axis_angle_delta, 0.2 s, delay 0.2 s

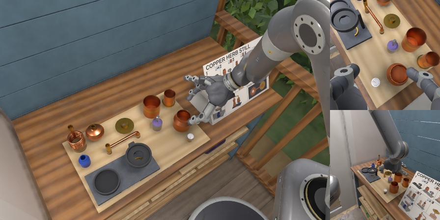R 479 -233 224, 53 21 -82, 38 -93 1, 85, tips 0 -59 176, 30 125 157, 0 49 178, -30 125 157. Base. Camera 424 313 940, 16 -56 -81, -92 -38 7

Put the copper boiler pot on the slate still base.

position: 1.4 -2.3 -2.6; rotation: -0.67 -0.43 -0.60 0.2; gripper: 8.1; thumb: 0.0 0.2 0.0; index: 0.0 0.0 0.1; middle: 0.0 -0.2 0.0; ring: 0.0 0.0 0.1
base: 0.0 0.0 0.0
